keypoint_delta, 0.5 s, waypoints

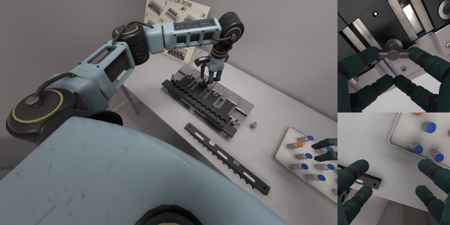R 484 355 28, 0 100 0, 94 0 -34, 56, tips 19 -36 131, 19 36 131, -19 36 131, -19 -36 131. L 190 422 389, 1 100 1, -23 0 97, 30, tips 19 23 131, 19 -24 131, -19 -7 127, -19 8 126. Base. Camera 550, 0 90 44, 100 0 0

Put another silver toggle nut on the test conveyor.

R500500500495500502504500499t500500500i500501500m500500500r500499500 L498510502505500483499499512t500490497i500517495m500500501r500501500 B500500500
